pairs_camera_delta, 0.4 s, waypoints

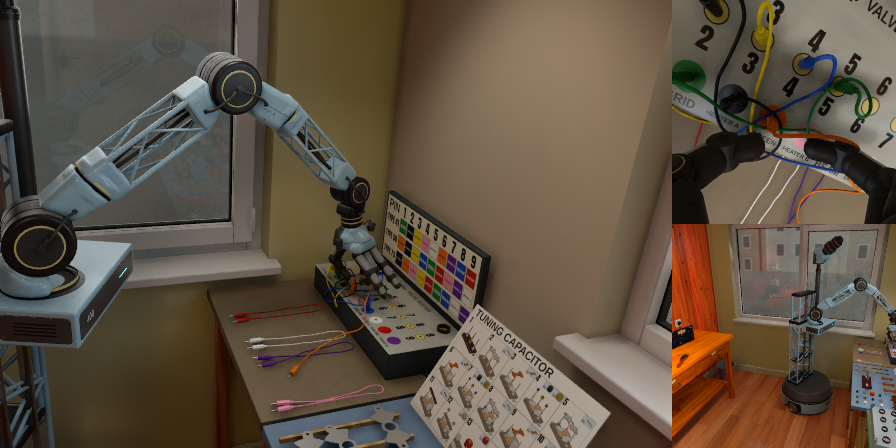R 54 163 1692, 6 92 38, 75 21 -63, 36, tips 0 -30 159, 30 127 155, 0 29 160, -30 125 156. Base. Camera 1631, 8 -93 -35

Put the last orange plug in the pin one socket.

position x=-29 y=-37 z=-64 rotation rx=-0.1 ry=+0.0 rz=+0.2 grip=-1 thumb thumb_x=+0 thumb_y=+0 thumb_z=-1 index index_x=+0 index_y=-1 index_z=+1 middle middle_x=+0 middle_y=-1 middle_z=+0 ring ring_x=+0 ring_y=+0 ring_z=+0 | base forward=+0 left=+0 turn_left=+0.0
